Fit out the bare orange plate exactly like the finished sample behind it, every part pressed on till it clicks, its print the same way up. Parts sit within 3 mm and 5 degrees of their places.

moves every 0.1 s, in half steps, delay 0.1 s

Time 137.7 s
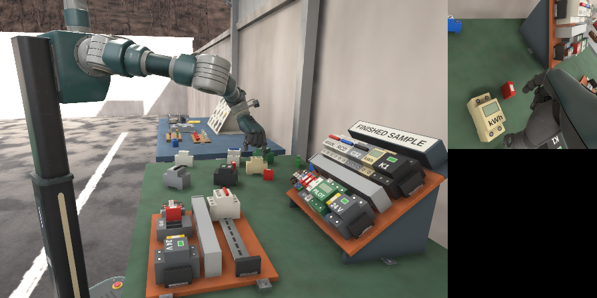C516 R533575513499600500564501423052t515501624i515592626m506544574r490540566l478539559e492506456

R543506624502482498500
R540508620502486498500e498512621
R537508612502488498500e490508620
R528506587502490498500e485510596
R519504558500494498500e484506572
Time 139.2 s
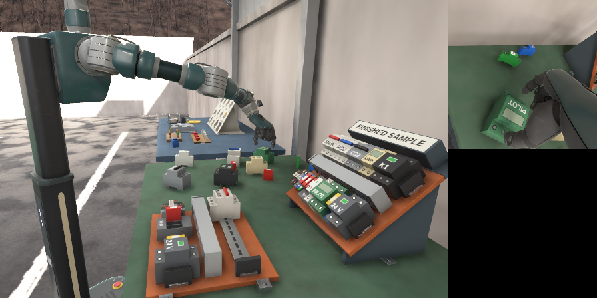C516 R547581553500600501577501437044t516506624i515587626m506544574r490540566l478539559e491512496

R496518500t500510500i500489500
R496508498t500509500i500490500
Rt500502499i500496499
R498498498t501507499i501493498m500500498r500500498l501500498
Rt501514497i502487497m500500497r500500497
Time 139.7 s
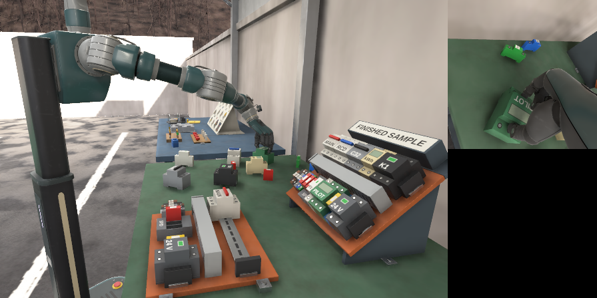C516 R547586553500600502577501437027t515518625i515575626m506544574r490540566l478539559e490514496

Rt501515497i502486497m500500497r500500497l501500497
R496484500t501518497i501483497m500500497r500500497
R496458500t501517497m500500497r500500497l501500497
R493428495500492498500m500500497r500500497
R484404482500482498500i502483496m500500497r500500497l500500498
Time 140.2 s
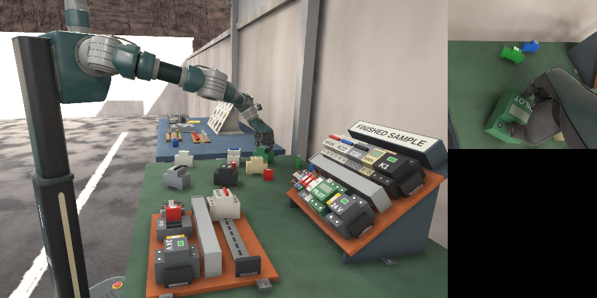C516 R547583553500600502577501437025t515519624i515574625m506544569r490540561l479539556e490513495

R472406467500466500500m500500497r500501497l500500498e522452409
R458430453500450500500e517458387
R446462436500432500500m500500497r500501498l500501498e506466362
R433484423500416500500
R425494414500404502500
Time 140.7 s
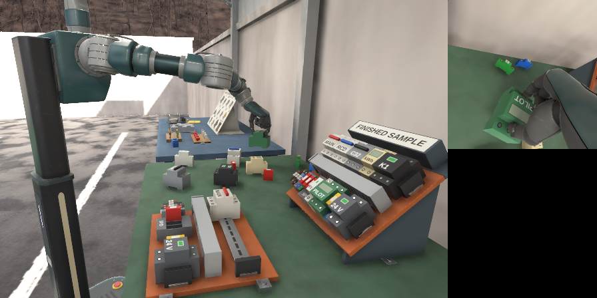C516 R540564543501600502595500468025t515519624i515573625m506544565r490541558l479539552e495502470

R421498411500400500500m500501499r500501499l500501499
R430498422500412500500
R447498444500434500500
R468500469500460500500t500517496r499501499l500501500
R487500489500482500500
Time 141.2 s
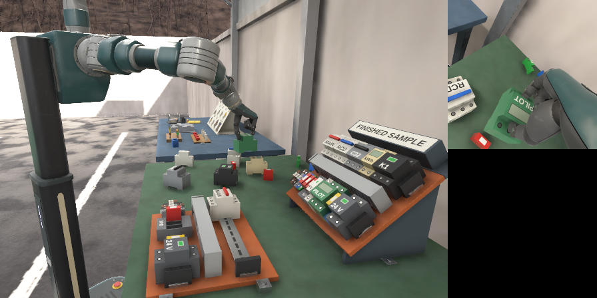C516 R523563523501600502590498544025t515519624i515573625m506545563r490542556l478541551e484496431

hold
hold
hold
hold
hold
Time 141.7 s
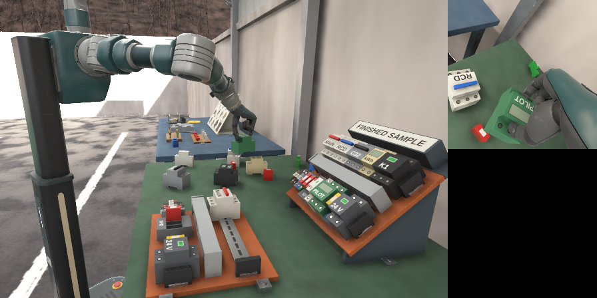C516 R522564522501600502586498551025t515519624i515573625m506545563r490543556l478542551e482495429

R496498496
hold
hold
hold
B499499500
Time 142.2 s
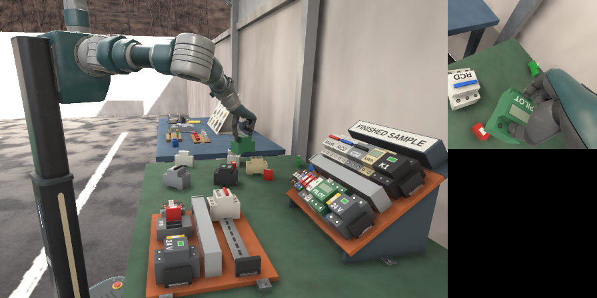C516 R521564521501600502586498551025t514519624i515573625m506545563r490543556l478542551e482495428

B496494499
R496496498 B491487499
B485478499
B480470500
B476464500
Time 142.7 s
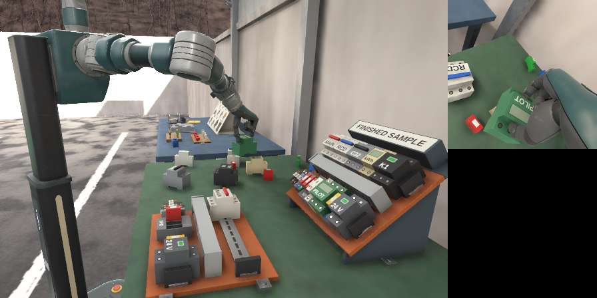C516 R523564513501600501586498550025t514519624i515573625m506545563r490543556l478542551e482495422

B473460499
B471457499
R496496502500500500500 B470455499
B470454499
B470455499
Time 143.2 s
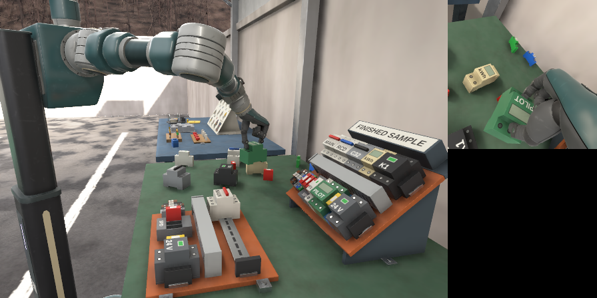C516 R529564487501600502586499550025t514519624i515573625m506545563r490543556l478542551e488495397

B472458499
B474462500
B478468500
B483474500
B488481499
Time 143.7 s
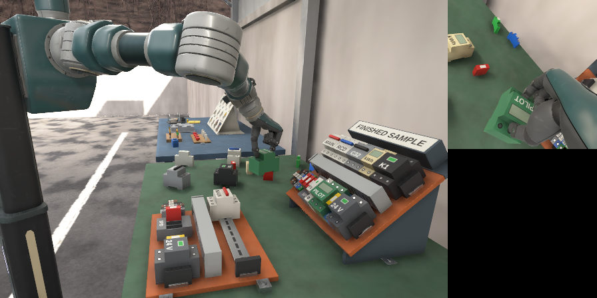C516 R535564462501600502587499550025t514519624i515573625m506545563r490543556l478542551e494495372

B493489499
hold
R496498502
hold
hold
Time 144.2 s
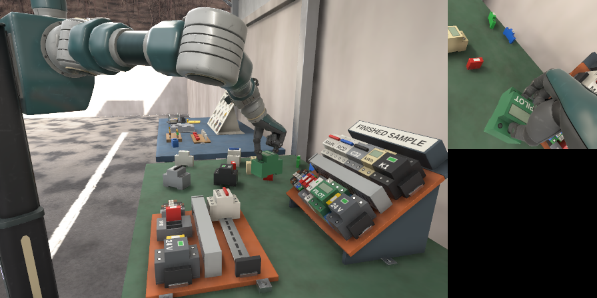C516 R536564458501600502587499550025t514519624i515573625m506545563r490543556l478542551e496495366

hold
hold
hold
hold
hold
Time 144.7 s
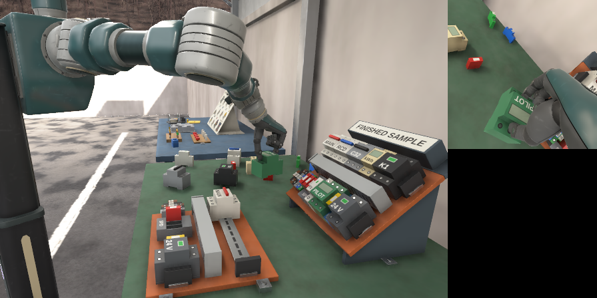C516 R536564458501600502587499550025t514519624i515573625m506545563r490543556l478542551e495495365

R482494484500482500500
R468492466500462500500
R456488449500446500500
R449488446500438500500
R449486446500436500500
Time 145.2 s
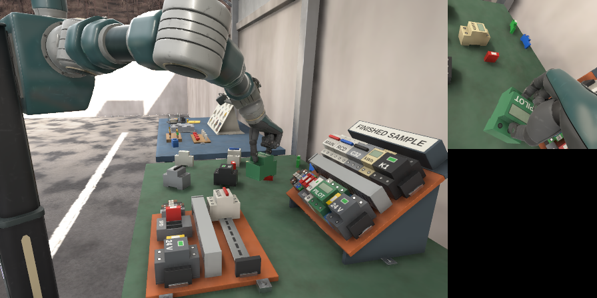C516 R530563450500600501569499573025t514519624i515573625m506545563r490543556l478542551e489492357

R450488448500438500500
R452488447500438500500
R452488449500438500500
R449488446500436500500e458498469
R443490440502430502500e458510471
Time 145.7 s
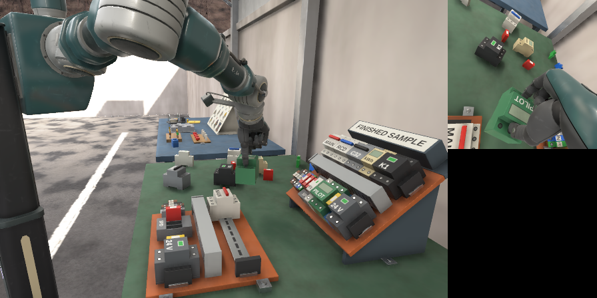C516 R516560434502600500514500599025t514519624i515573625m506545563r490543556l478542551e474486344

R438492437502424502500e465512478
R431494428500412502500e469506479
R424498418498402500500e476504487
R419502411498396500500e481500490
R417506409498394502500e483496490
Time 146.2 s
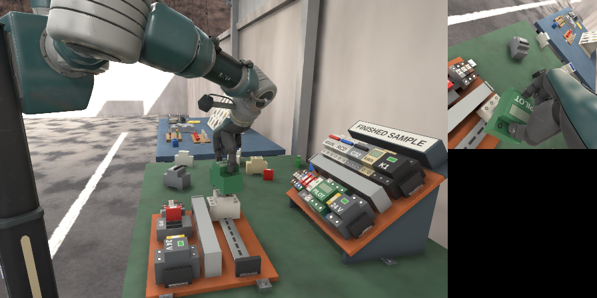C516 R501560417502600501446500584025t514519624i515573625m506545563r490543556l478542551e467487339

R417508409498394502500e485496494
R419512409498394502500
R421516413496398502500
R428520420496406500500
R444538438496430500500
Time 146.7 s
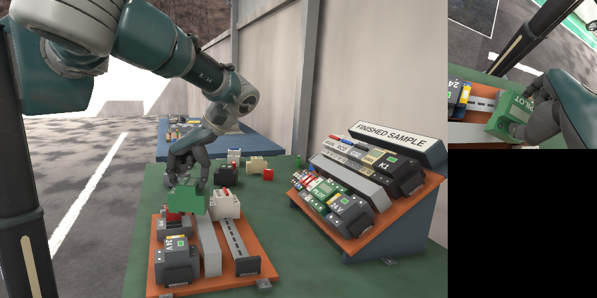C516 R481564394502600502400501508025t514519624i515573625m506545563r490543556l478542551e461485336

R463558460496454500500
R482566480496476502500e530508513
R493560493e532516514
R500536500
R498512502
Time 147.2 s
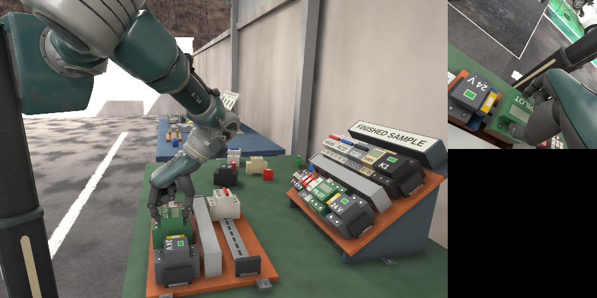C516 R475578386500600501402501478025t514519624i515573625m506545563r490543556l478542551e464484337

hold
hold
hold
hold
R500498502
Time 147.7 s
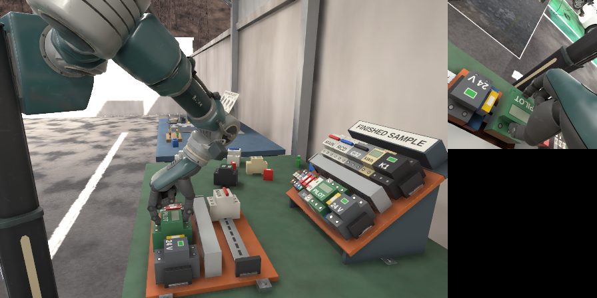C516 R475579386501600501402501479025t514519624i515573625m506545563r490543556l478542551e465485338

R503498506
hold
hold
hold
R503504492
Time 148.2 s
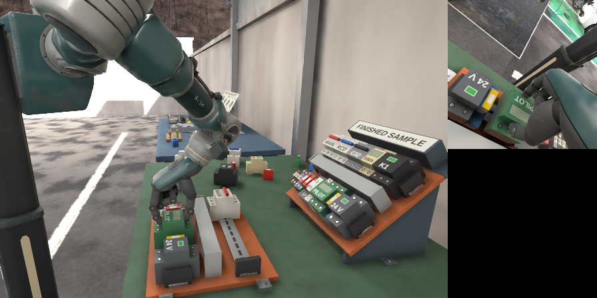C516 R475579387501600501402501479025t514519624i515573625m506545563r490543556l478542551e465485338

R508512483500502498500
R508522485
R503528494
R500532500498500500500
R500534502
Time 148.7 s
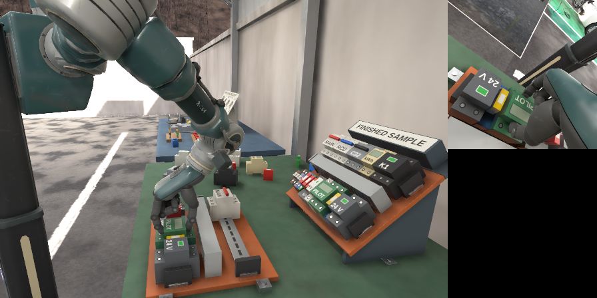C516 R477583384501600500402501480025t514519624i515574625m506545563r490543556l478542551e466485339

R502534502
hold
R504524502
R502514502
R502502504
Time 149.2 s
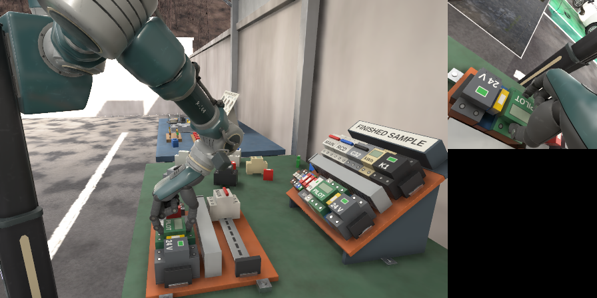C516 R476583384501600500402501480026t514518623i514573624m506545563r490543556l478542551e467485339

R500494504
R498494504t502516498
hold
hold
R498496502
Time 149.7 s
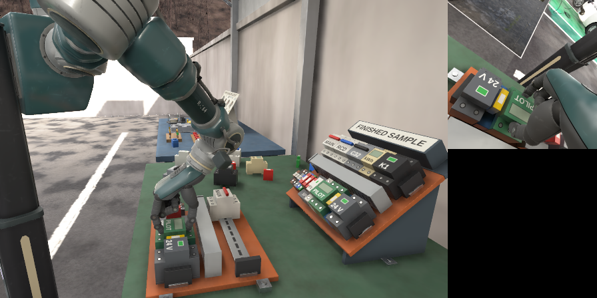C516 R477583384501600500402501480025t515520624i515574625m506545563r490543556l478542551e467485339

R498498502t501512498i502486498
R498496502t500504499i500495499
Rt500499500i500501500
R498496502t500499500i500501500
R498492502t500498500i500502500
R498474502t500498500i500502500
R501458506t500494500i500505500m500500502r500499501l500499501e476496487
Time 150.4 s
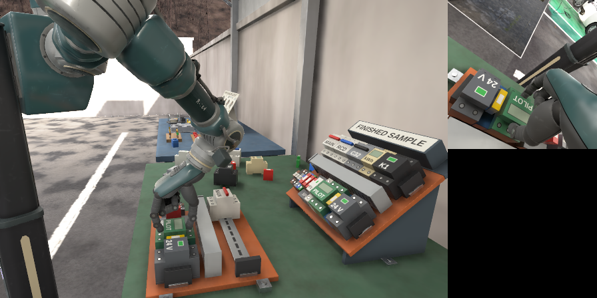C516 R477580384501600500402501480029t514517624i515577625m506545563r490543556l478542551e465484338

R505458524500508500500t500489500i500510500m500499506r501497503l500500503e489506495
R510470547500516500500t500486500i500514500m500498507r500498506l500499504
R518484584500528500500i500510500m500499507l501497504
R525492614500536500500m500500505r500500503l501498505
R530496631500542500500m500500504r500500502
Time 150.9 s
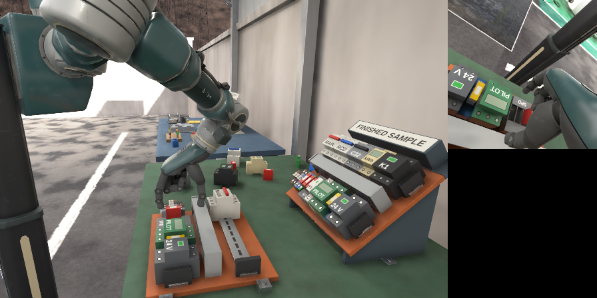C516 R479573396501600500400501494050t514503624i515592625m506543571r490540561l478539556e467486339

R530496635502546500500m500500502r500500502
R530494635502546500500r500500502l501500502
R528494634502546500500r500500502
R528498634502546500500r500500502
R528502634502546500500
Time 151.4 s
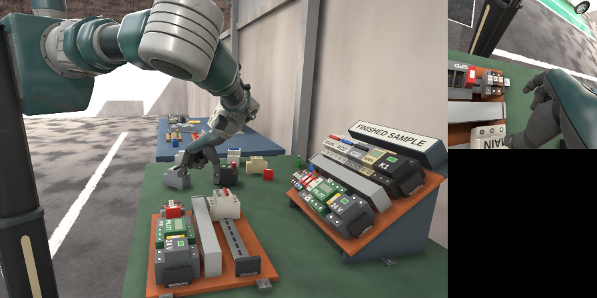C516 R487572431500600500406500534051t514501624i515592625m506543574r490540565l479539560e486492354

R530504635502546498500r500500501e557512574
R530506635502546498500
R530504633502546498500
R528506632502546498500
R530506633502546498500e537508588
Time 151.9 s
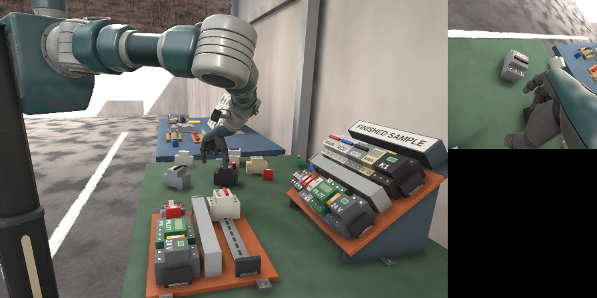C516 R495572466500600500427500569051t514501624i515592625m506543574r490540566l479539560e501496375

R530506633502546498500e534502597
R530504633502546498500
R530504633502548498500
R530504633502548498500
R530504633502546498500e508496616
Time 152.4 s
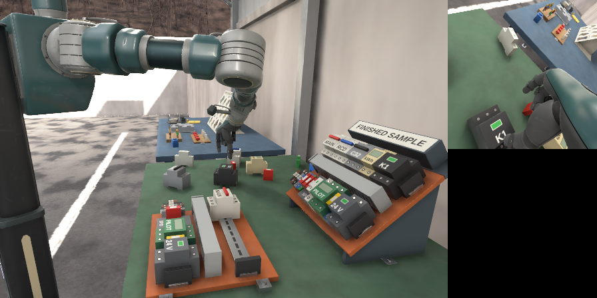C516 R503574502499600500461499592051t514501624i515592625m506543574r490540566l479539560e509498400

R530506633502546498500e500492619
R530506633502546498500e490494622
R529504629502544498500e480500621
R528500622502542496500e472500618
R521504594502534496500e471504594
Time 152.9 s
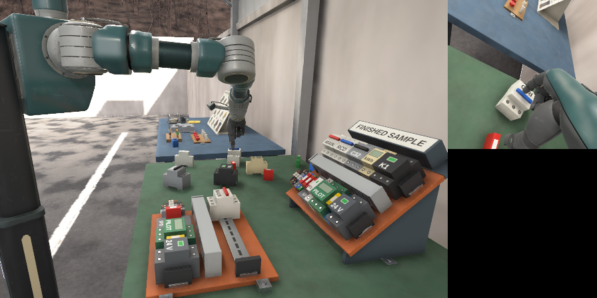C516 R511574536499600501500499600051t514501624i515592625m506543574r490540566l479539560e508496432

R514502565502524498500e475506565
R507500529e486504534
R503500508500504498500
hold
hold
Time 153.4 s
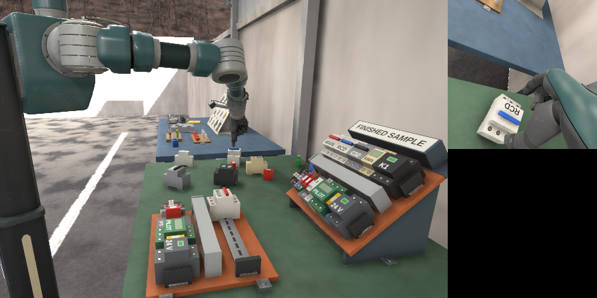C516 R514575548499600501515499599051t514501624i515592625m506543574r490540566l479539560e503496446

hold
hold
R496500498
R494500497
hold
hold
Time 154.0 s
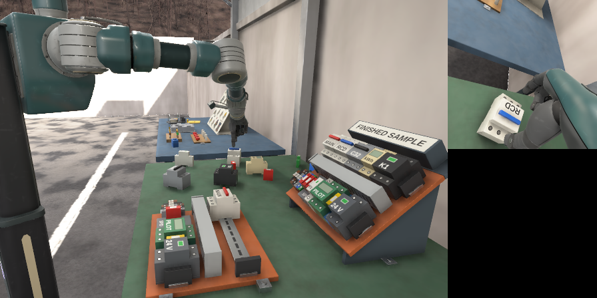C516 R513575548500600501515499599051t514501624i515592625m506543574r490540566l479539560e503496447

hold
R496522500t500507500i500495500
R496546500t500512500i500489500
R494550499500498498500t500513500i500489500
R496534500t500512500i500489500
R496516498t500510500i500488500
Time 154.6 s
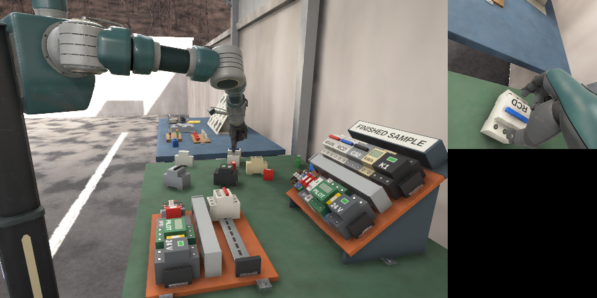C516 R513582548500600501515499599036t514512624i515582625m506543574r490540566l479539560e502501448

R496504498t501500500i501497500
Rt501504499i501496499m500500499r500500499l500500498
R496500500t501510498i501489497m500500497r500500497l500500497
Rt501514498i501486497
R496494498m500500497r500500497l501500497
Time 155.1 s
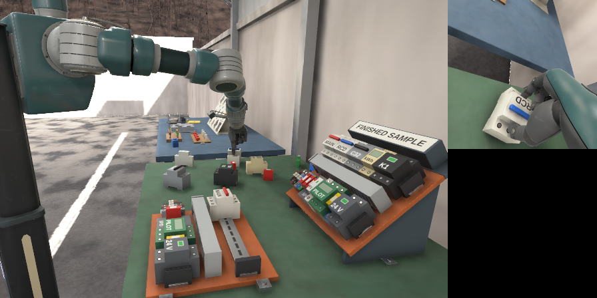C516 R513585548500600501514499599025t515518624i515574625m506543573r490540565l479539558e501503448

R496472498t501517497i502484497m500500497r500500497
R496446498t501517497i502483497m500500497l501501498
R498422496500498500500m500500497r500500497l500500498e510456485
R496414486500496500500e513452476
R494426468500488500500m500500497r500501497l500500498e517464460
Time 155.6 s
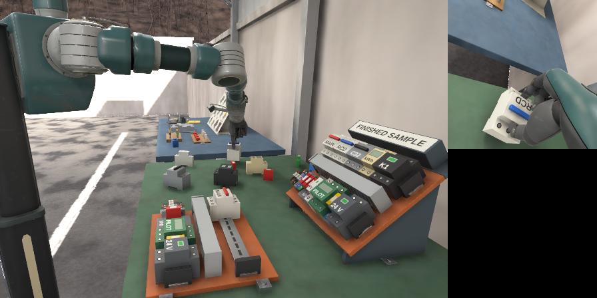C516 R513576547500600501514499599025t515519624i515573625m507543568r490540560l479540555e503497446

R492448447500480500500
R490474417498468500500
R491484392500458500500m500501498r500501499l500501499
R489492372500450500500
R488490364498446502500e508522382
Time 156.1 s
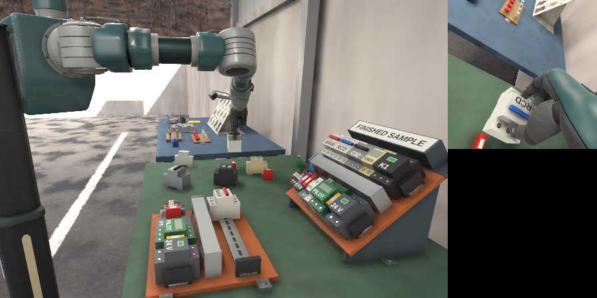C516 R512564531501600501491499600025t515519624i515573625m507544564r490541557l479540552e509492427

R486490361498444502500m500501499r499501499l500501499e502514393
R486492363500442500500e494508398
R486492363500442500500
R488488360498444500500
R487492359498444502500
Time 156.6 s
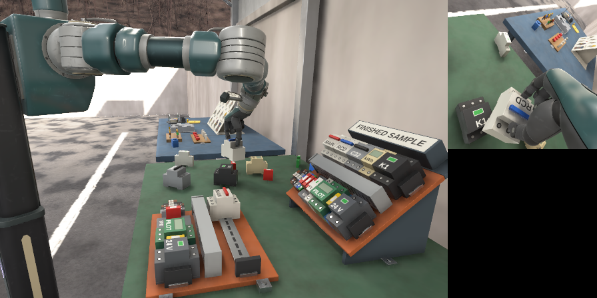C516 R510562495502600502445499583025t515519624i515573625m506545563r490542556l478541551e509495398

R488492360498444502500
R488492362498444500500
R488490362498444500500e472488433
R488490360496444500500
R487492359496444500500
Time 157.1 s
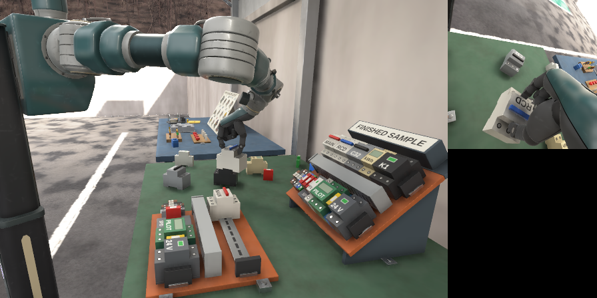C516 R508560459501600502412500547025t515519624i515573625m506545563r490542556l478541551e501495376

R487496359498442500500
R490496360498444500500
R491496368496448500500
R490500380496452500500
R491512408498462500500
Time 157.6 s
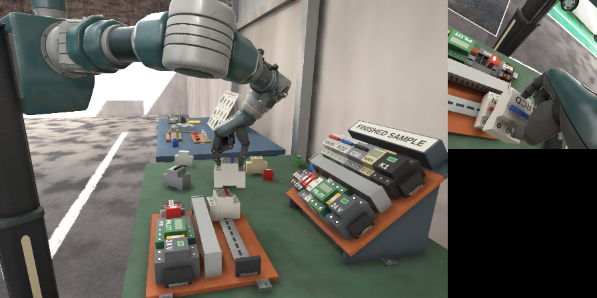C516 R506559423502600502400502499025t515519624i515573625m506545563r490542556l478541551e490492358

R493528436498474500500
R496556466496486500500
R497578488
R498578498
R498558500
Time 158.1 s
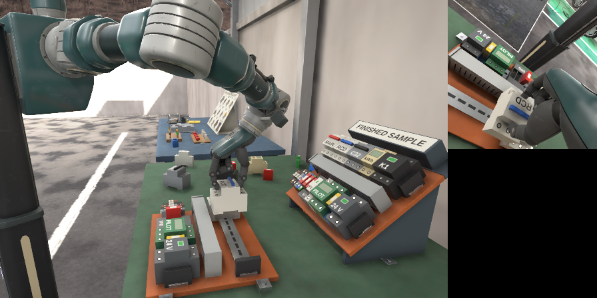C516 R505571408501600501402501479025t515519624i515573625m506545563r490542556l478541551e487492355

R498530500
R496508498
hold
hold
hold
